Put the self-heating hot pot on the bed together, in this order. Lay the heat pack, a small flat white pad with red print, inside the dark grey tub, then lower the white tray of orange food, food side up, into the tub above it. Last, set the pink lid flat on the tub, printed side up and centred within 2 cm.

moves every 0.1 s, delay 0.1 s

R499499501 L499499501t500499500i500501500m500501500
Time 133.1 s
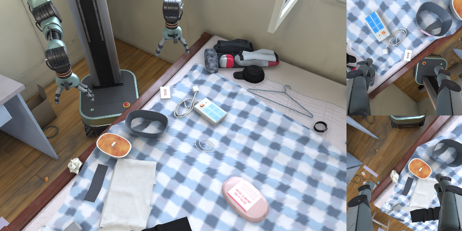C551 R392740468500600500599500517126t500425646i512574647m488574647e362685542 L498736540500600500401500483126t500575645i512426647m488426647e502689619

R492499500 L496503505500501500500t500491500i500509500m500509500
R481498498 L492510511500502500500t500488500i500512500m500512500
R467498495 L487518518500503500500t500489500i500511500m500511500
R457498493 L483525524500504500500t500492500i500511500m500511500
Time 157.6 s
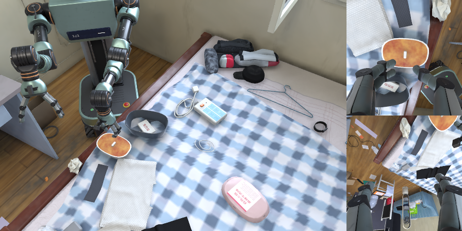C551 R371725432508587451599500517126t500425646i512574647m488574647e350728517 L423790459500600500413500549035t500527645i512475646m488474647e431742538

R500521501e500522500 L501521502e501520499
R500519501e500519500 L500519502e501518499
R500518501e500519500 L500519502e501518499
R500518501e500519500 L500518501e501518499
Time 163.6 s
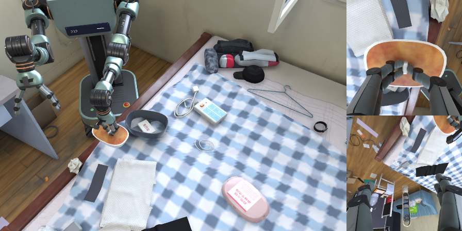C551 R371712432508587451599500517126t500425646i512574647m488574647e350715517 L423786459500600500413500549006t500514645i512491646m488491646e431733538

R500477501e500477500 L500475502e501474498
R500477501e500477500 L500477502e501474499
R500476502e499477500 L500476502e501474498
R500477502e499477500 L501476502e501474498
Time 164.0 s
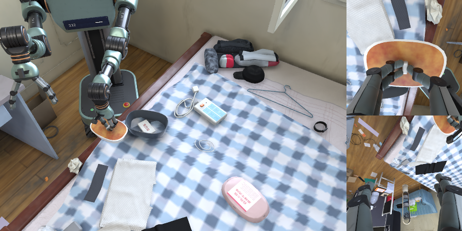C551 R371702432508587451599500517126t500425646i512574647m488574647e350705517 L423776459500600500413500549006t500514645i512491646m488491646e431724538

R500476502e499477500 L501475502e501474498
R500479501e500479500 L500478502e501474499
R500483501e500483500 L500482502e501475499
R500489501 L500488502e501482499
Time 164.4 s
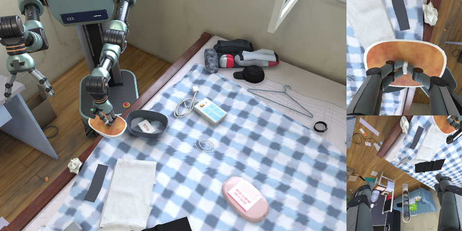C551 R371693432508587451599500517126t500425646i512574647m488574647e350696517 L423767459500600500413500549006t500514645i512491646m488491646e431715538

hold
hold
L500497502
hold
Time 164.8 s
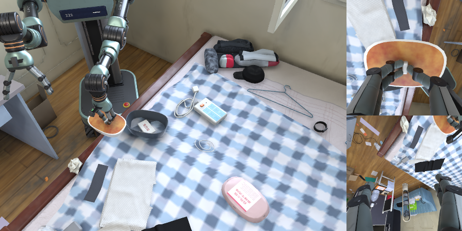C551 R371691432508587451599500517126t500425646i512574647m488574647e350694517 L423765459500600500413500549006t500514645i512491646m488491646e431711539

hold
L507502508500498500500
R500498502 L515508514500497500500
L524514521500495500500
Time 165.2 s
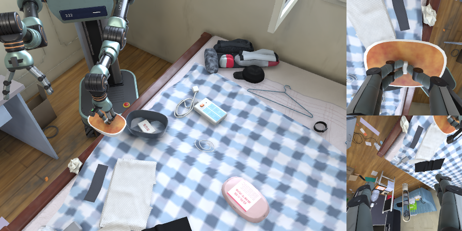C551 R371691432508587451599500517126t500425646i512574647m488574647e350694517 L424765460500600500412500548006t500514645i512491646m488491646e431713539

L528516525500494500500
L532518528500493500500
L533519529500493500500
L534520529500493500500
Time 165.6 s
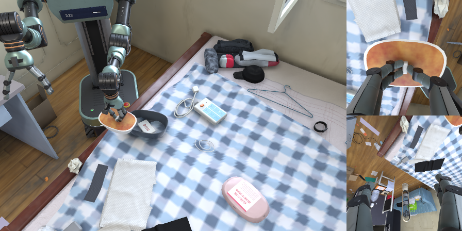C551 R371691432508587451599500517126t500425646i512574647m488574647e350693517 L435772469499600500409500541006t500514645i512491646m488491646e434730547

L534521529501493500500
L533521529501493500500
L533520529500493499500
L530518526500493499500
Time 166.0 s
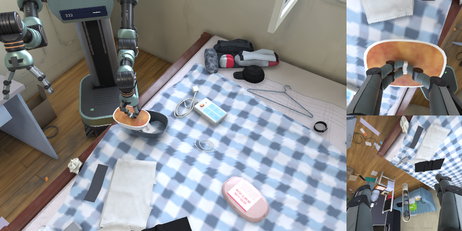C551 R371691432508587451599500517126t500425646i512574647m488574647e350693517 L449782480499600500405499531006t500514645i512491646m488491646e441742558

L527516524500494500500
L522512519501495500500
L517509515501496500500
L509504508
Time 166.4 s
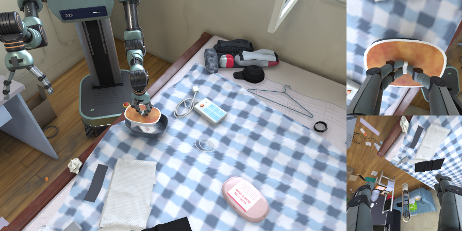C551 R371691432508587451599500517126t500425646i512574647m488574647e350693517 L461790490500600500403500523006t500514645i512491646m488491646e449750567

hold
hold
hold
hold
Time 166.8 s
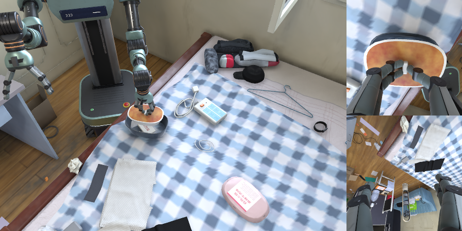C551 R371691432508587451599500517126t500425646i512574647m488574647e350693517 L463791492500600500402500521006t500514645i512491646m488491646e451751568

hold
L499497500
hold
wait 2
L499510501
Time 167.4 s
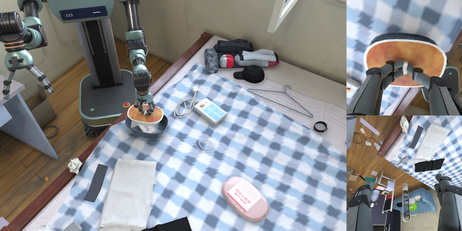C551 R371691432508587451599500517126t500425646i512574647m488574647e350693517 L463791491500600500402500521006t500514645i512491646m488491646e450750568

L499522501
L499531501
L500530500499499500500
L499527501
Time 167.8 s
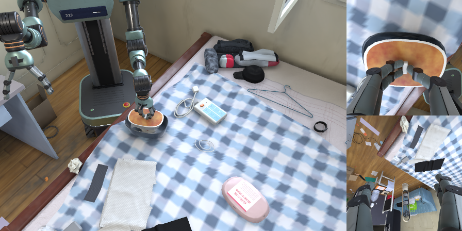C551 R371691432508587451599500517126t500425646i512574647m488574647e350693517 L463801491500600501402500521006t500514645i512491646m488491646e450751569

L500520501
L499512501
L500507501
L499502501500500500500
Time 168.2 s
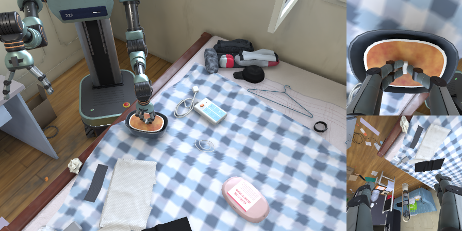C551 R371691432508587451599500517126t500425646i512574647m488574647e350693517 L463809491500600500402500520006t500514645i512491646m488491646e450752570

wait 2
Lt500488495i500510496m500509496
Lt500501500i500501500m500501500
L500497501t500501500i500499500m500499500
L500496501t500502500i500497500m500497500
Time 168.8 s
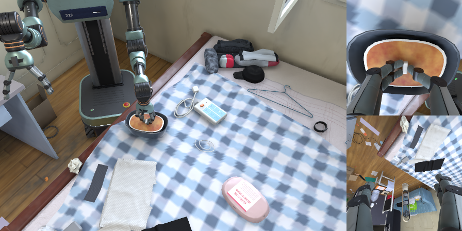C551 R371691432508587451599500517126t500425646i512574647m488574647e350693517 L463810491500600500402500520008t500516645i512490647m488490646e450752570

L500490501t500503500i500496500m500496500
L500483500t500508500i500490500m500490500
L500475500t500516500i500482500m500483500
L500471501t500522500i500477500m500477500
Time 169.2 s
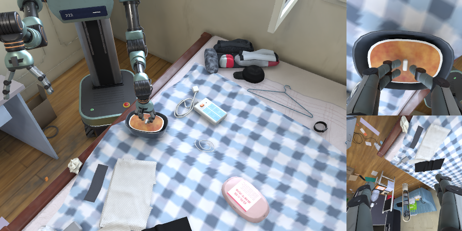C551 R371691432508587451599500517126t500425646i512574647m488574647e350693517 L463805491500600500402500520022t500522645i512483647m488483646e450752570

L500480501t500525500i500473500m500473500
L499492501t500527500i500472500m500472500
Lt500524500i500473500m500473500
Lt500527499i500473499m500472499
